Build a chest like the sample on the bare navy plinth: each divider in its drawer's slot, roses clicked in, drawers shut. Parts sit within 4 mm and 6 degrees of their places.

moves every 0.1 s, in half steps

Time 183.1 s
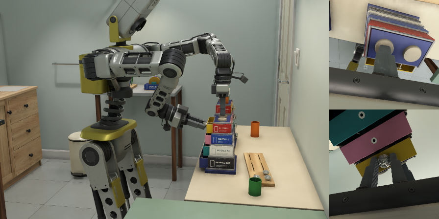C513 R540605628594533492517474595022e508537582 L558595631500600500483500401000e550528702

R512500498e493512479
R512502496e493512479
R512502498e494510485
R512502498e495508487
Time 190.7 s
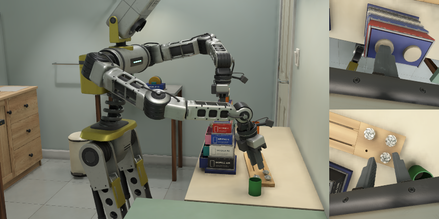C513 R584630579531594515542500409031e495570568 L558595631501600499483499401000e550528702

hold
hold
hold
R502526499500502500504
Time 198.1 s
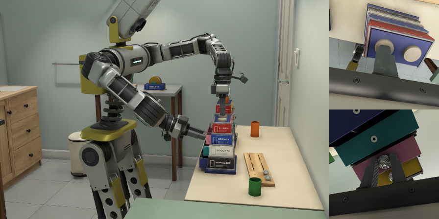C513 R541616628594533492517474595022e489575563 L558595631501600499483499401000e550528702

R512502498
R514502497
R514502497
R512502498
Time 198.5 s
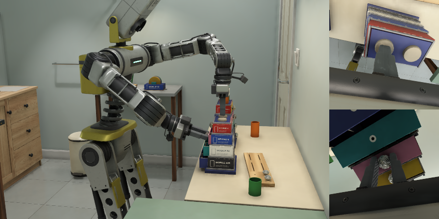C513 R543616627594533492518474595022e489574563 L558595631501600499483499401000e550528702

R512502498
R514502497
R514502497499500503500
R512502496
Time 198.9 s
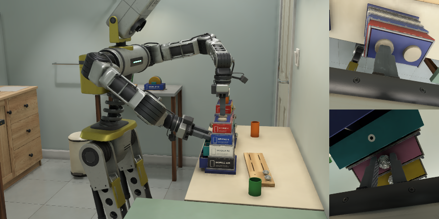C513 R546616627594533492518474595022e490574563 L558595631501600499483499401000e550528702

R512502498
R514502497
R516502496
R504502500
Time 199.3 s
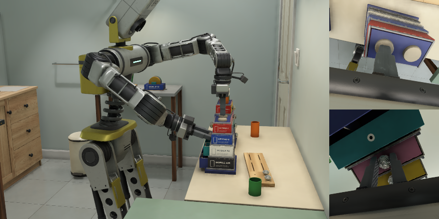C513 R546615627594534492517474595022e490573563 L558595631501600499483499401000e550528702

R502502499
hold
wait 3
R504502498500500500510
R504504498500500500509
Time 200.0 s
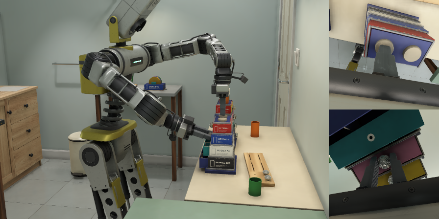C513 R546615627594533492517474595031e490573563 L558595631501600499483499401000e550528702

hold
R488502504
R469500505
R459500499
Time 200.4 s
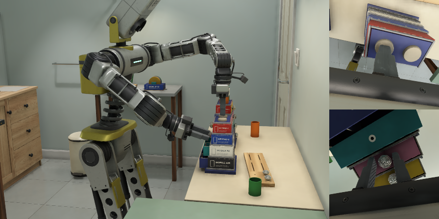C513 R544616627594533492517474595031e489575563 L558595631501600499483499401000e550528702

R459498486501504502500
R466498470505512506500
R477498456508520511500
R486498448512526514500
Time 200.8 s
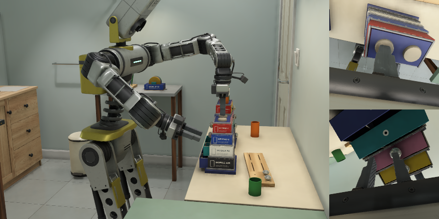C513 R535615621591538485526472592031e485576559 L558595631501600499483499401000e550528702

R492498446513530516500
R497498443513532516500e485492481
R500500444515530515500e485490481
R503500444516530514500
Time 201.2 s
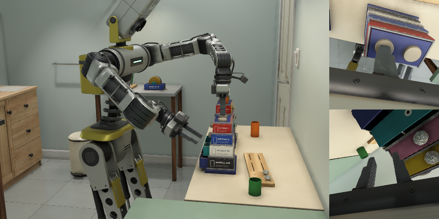C513 R534614609581550470549467581031e481574555 L558595631501600499483499401000e550528702

R503502446515530515500
R505502450516530514500
R508504451516530514500
R509504452518530513500
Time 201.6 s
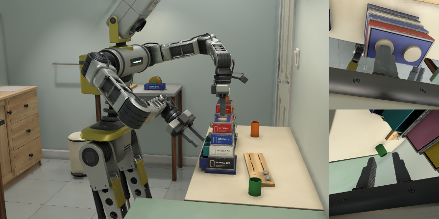C513 R534614598567563460570465563031e477573551 L558595631501600499483499401000e550528702

R512504453518530513500
R513504455518530513500
R516504458519530510500
R517506459519530510500
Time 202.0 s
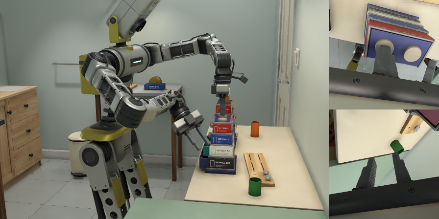C513 R537615588551574457585464540031e474572549 L558595631501600499483499401000e550528702

R518506461519528510500
R522506464521528509500
R525506466522528507500
R529506469522528507500
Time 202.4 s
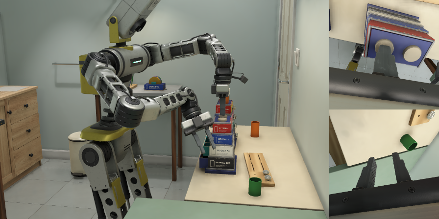C513 R541616580537584460593466515031e474571548 L558595631501600499483499401000e550528702

R531508473522528507500
R535508477523528506500
R536508479522528504500
R538508482522528504500
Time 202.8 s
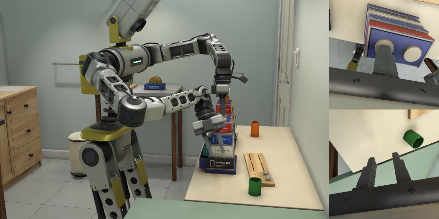C513 R548618575525591468595470488031e476571550 L558595631501600499483499401000e550528702

R541510488524528503500
R544510493525528500500
R546510498524528499500
R548510502524526499500
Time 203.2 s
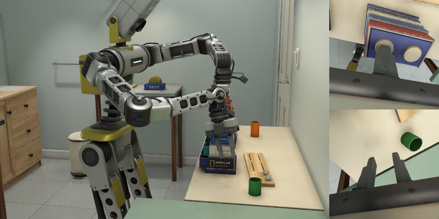C513 R557619573518596481590476463031e482572554 L558595631501600499483499401000e550528702

R550510505523526497500
R550510510523526497500
R550510514525526496500
R551510516526526493500
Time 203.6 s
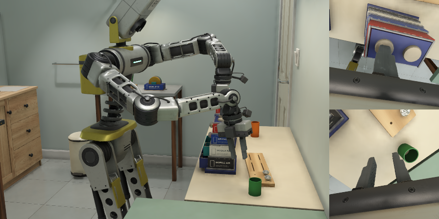C513 R568621575518598496580483442031e488573560 L558595631501600499483499401000e550528702

R553510520525526491500
R555510523522526491500
R555512528521526489500
R556512529523526488500
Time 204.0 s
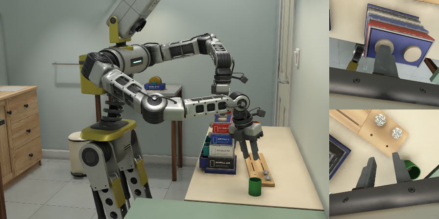C513 R579623580525596509565490425031e494573568 L558595631501600499483499401000e550528702

R557514531524526485500
R556516534521526484500
R554520535519524485500
R545522530518520486500
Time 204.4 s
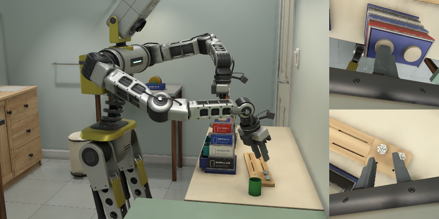C513 R591626588538590519549497413031e498574576 L558595631501600499483499401000e550528702

R532524522511516487500
R517518511507510492500
R506510503
hold
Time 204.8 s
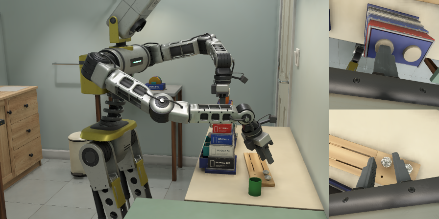C513 R595630591545587521542500409031e499576579 L558595631501600499483499401000e550528702

hold
R502506499500500500504
R502526499
R500548500
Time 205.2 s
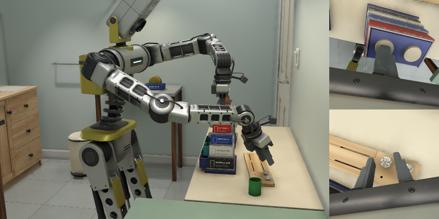C513 R595632591546587521542500409035e499576580 L558595631501600499483499401000e550528702

R500554500
R502546499
R502528499
hold
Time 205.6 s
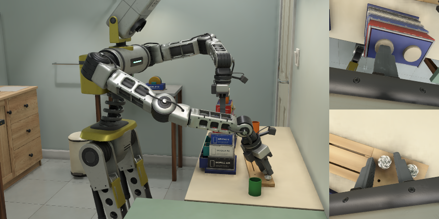C513 R595641591545587521542500409035e500576585 L558595631501600499483499401000e550528702

hold
hold
R502502499500500500465
hold
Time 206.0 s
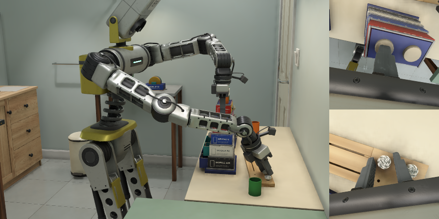C513 R595641591546586521542500409023e500577585 L558595631501600499483499401000e550528702

hold
hold
R502494499
R502476499499498503500
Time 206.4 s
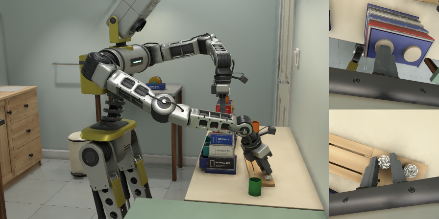C513 R595640591545587521542500409022e500577584 L558595631501600499483499401000e550528702

R494464497496494505500
R481460490491486509500e494488467
R467466484487478514500
R454470477485474515500
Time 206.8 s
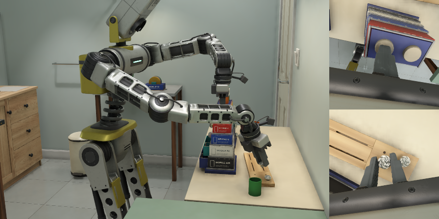C513 R591632589538590519551497414022e498575578 L558595631501600499483499401000e550528702

R444478475483472516500
R441484477481470515500
R442488481480470513500
R442492481480472513500
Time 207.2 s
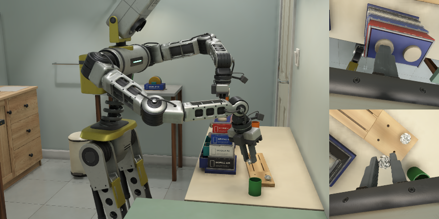C513 R576627584524596512571491430022e493575568 L558595631501600499483499401000e550528702

R443494482481472510500
R445496486480470508500
R446498488480470508500
R448498491479472507500
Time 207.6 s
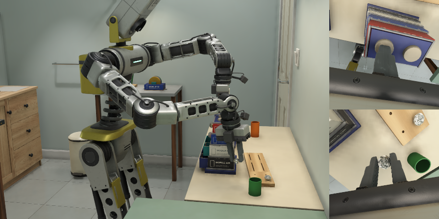C513 R564626581517599501585486449022e486576561 L558595631501600499483499401000e550528702

R449498493478472505500
R450500495477470503500
R452500498477470503500
R454500502479472502500
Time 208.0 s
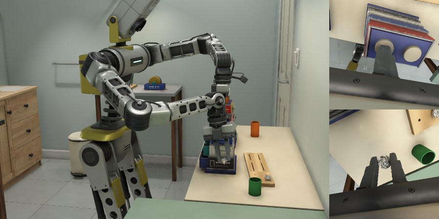C513 R552625580517598487594480472022e480576555 L558595631501600499483499401000e550528702

R457502504479470500500
R456502507479470500500e477492478
R458502511478470498500
R463500515479470495500
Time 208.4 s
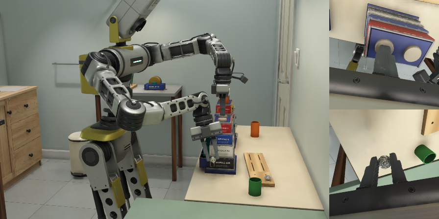C513 R543625582523594475597476498022e475575551 L558595631501600499483499401000e550528702

R465502519479470495500
R466502520479470495500
R467504524481470494500
R470504529483470493500
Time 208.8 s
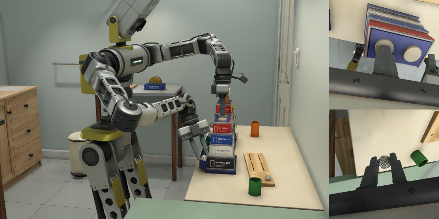C513 R535625587534588468593473524022e471575549 L558595631501600499483499401000e550528702

R474504532482470491500
R476504533482470491500
R478504536483470489500
R481504542483470489500
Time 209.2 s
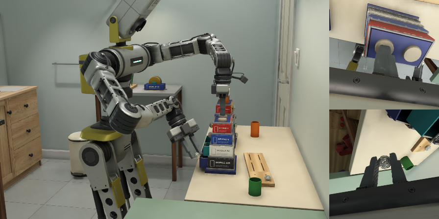C513 R529625595549580466582471549022e470577549 L558595631501600499483499401000e550528702

R485504544485470488500
R488504547485470488500
R491504548485470488500
R495504550486468487500
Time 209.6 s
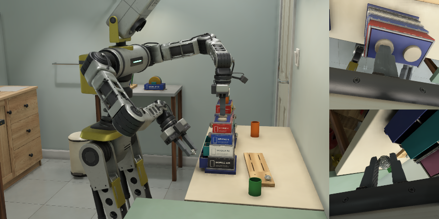C513 R527626606564571470566471569022e473580552 L558595631501600499483499401000e550528702

R497506551488468486500
R499506555488470486500
R505504556487470484500
R509504556489468483500e525504523
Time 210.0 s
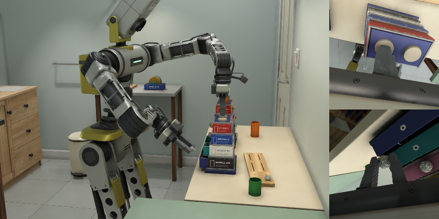C513 R527627618577560480544472585022e476583557 L558595631501600499483499401000e550528702

R514504556492468484500
R521504557492470484500
R524504546491474487500
R527502529494478489500
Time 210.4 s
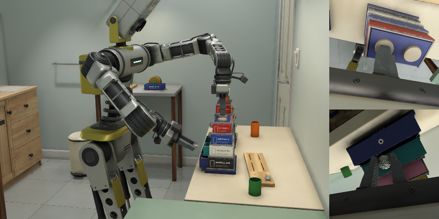C513 R530627628586551493524474594022e481583562 L558595631501600499483499401000e550528702

R523500513497486495500
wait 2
R502502499
hold
R504502500
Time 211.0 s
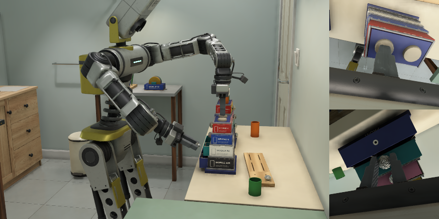C513 R533627630587549497517475595022e482582561 L558595631501600499483499401000e550528702

R509500500
R512500498
R514502497
R514502497502500499500
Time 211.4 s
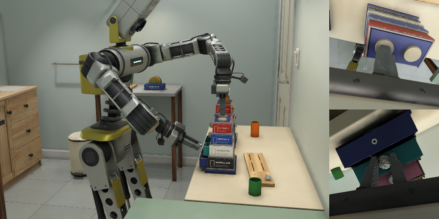C513 R535627629587549497517475595022e483581561 L558595631501600499483499401000e550528702

R512500498
R512500498500500500500
R514502497
R514502497
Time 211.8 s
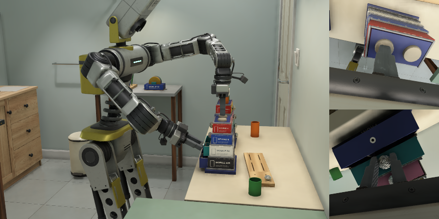C513 R538627629588548497517474595022e483580561 L558595631501600499483499401000e550528702

R512502498
R512502498
R512502498
R514502497
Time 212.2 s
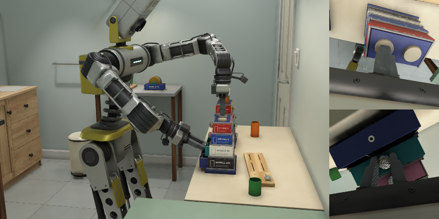C513 R540627629588548497517474595022e483580561 L558595631501600499483499401000e550528702

R514502497
R512502498
R512502498
R514502497
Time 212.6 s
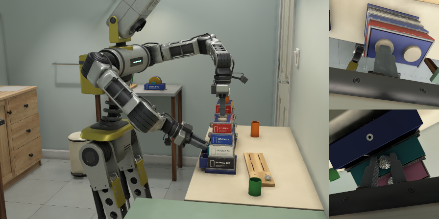C513 R542627628588548497517474595022e484579561 L558595631501600499483499401000e550528702

R514502497
R514502497
R514502497
R519500497
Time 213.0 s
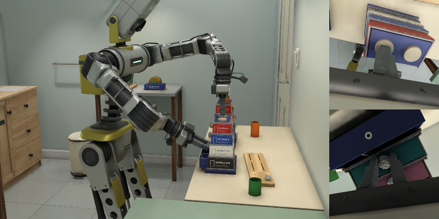C513 R544627628587548497517474595022e484579561 L558595631501600499483499401000e550528702

R519502497
R502502499
hold
hold
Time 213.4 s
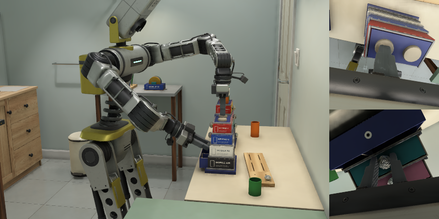C513 R544627628587548498517474595022e484579561 L558595631501600499483499401000e550528702

hold
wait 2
R503504501500500500510
R503504501500500500509
hold
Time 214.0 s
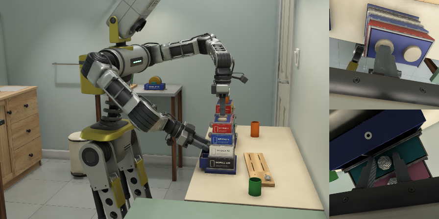C513 R545627628588548498517474595031e484579561 L558595631501600499483499401000e550528702

hold
R496500500
R477500503
R460502501501504502500
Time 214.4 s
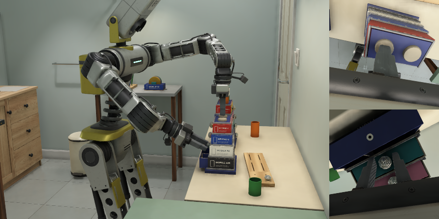C513 R542627628588548498517474595031e484579561 L558595631501600499483499401000e550528702

R455502492504512507500
R460500476507522514500
R465498460509528518500
R470496448510530519500
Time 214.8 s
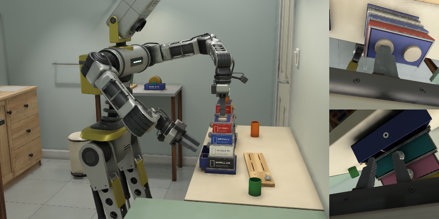C513 R532627622580558486536471589031e480582559 L558595631501600499483499401000e550528702

R477496442512532519500
R484496443514532518500
R486498444514532518500
R491498444514532518500e483484475
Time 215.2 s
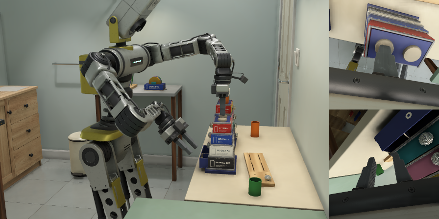C513 R528626611569568476557469576031e474581554 L558595631501600499483499401000e550528702

R496496446516530517500
R499496446517530516500
R502498447517530516500
R505498450517530516500
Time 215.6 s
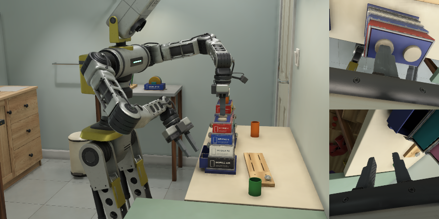C513 R527625598552581471578469554031e470577549 L558595631501600499483499401000e550528702

R509498452518532513500
R513498455518532513500
R517498455520530512500
R521498458522530511500
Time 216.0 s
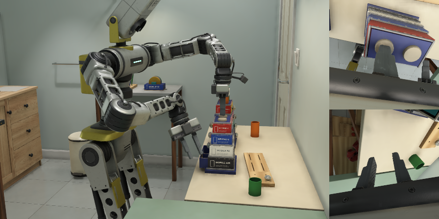C513 R529624589539588473590471533031e467574545 L558595631501600499483499401000e550528702

R522498459521530509500
R526498464521528509500
R532500465523528509500
R535500468523530506500
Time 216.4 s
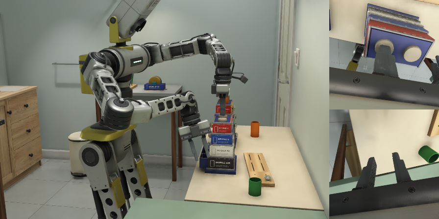C513 R535623580526595482597474504031e466572544 L558595631501600499483499401000e550528702

R537500472523530506500
R540500477523530506500
R543500479524528503500
R545500483523528501500
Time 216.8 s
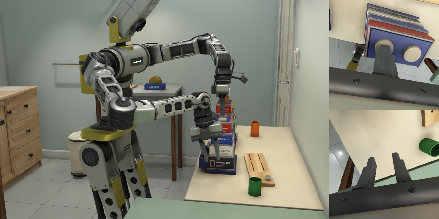C513 R544623575520598495595479478031e468572545 L558595631501600499483499401000e550528702

R548500484522528500500
R553502488524528499500
R554502492526530498500
R554502496525530496500
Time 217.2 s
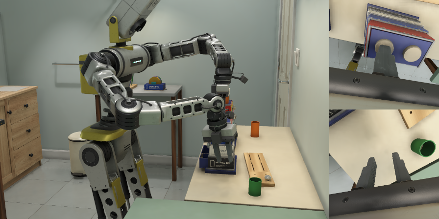C513 R554623573521598507589484457031e473573549 L558595631501600499483499401000e550528702

R557502497524528494500
R560504498523528492500
R562504501524528490500
R562504506524528490500
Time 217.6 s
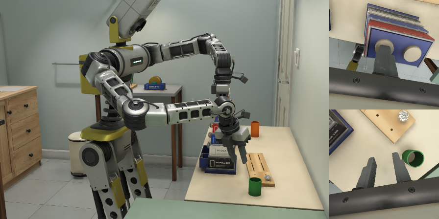C513 R566623573529594519576490436031e479575553 L558595631501600499483499401000e550528702

R565504507523528488500
R568504509522528486500
R567508512521528484500
R568512514520526483500
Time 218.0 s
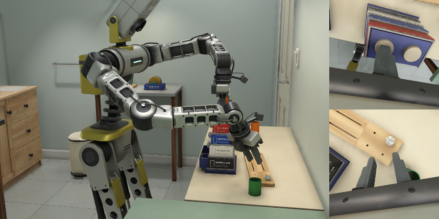C513 R580624575543586527560495420031e485577560 L558595631501600499483499401000e550528702

R569516516518526484500
R563520517516524483500
R547522512512520485500
R526524507508514489500
